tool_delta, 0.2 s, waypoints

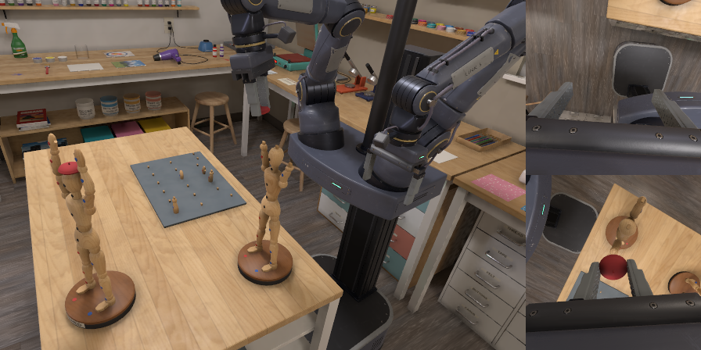R 15 281 749, 22 97 -9, -42 2 -91, 36. L 327 442 709, 0 100 0, -58 0 81, 110. Base. Camera 707, 4 52 85, 100 -7 0

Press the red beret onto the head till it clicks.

R515513509503491484464 L500500500 B500500500
